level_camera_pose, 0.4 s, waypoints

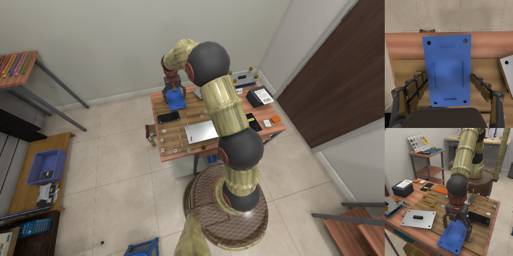R -114 733 621, 0 100 0, 96 0 29, 111. Camera 761, 0 88 47, 100 0 0
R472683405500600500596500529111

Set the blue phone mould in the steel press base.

R474669403500600500593500536103
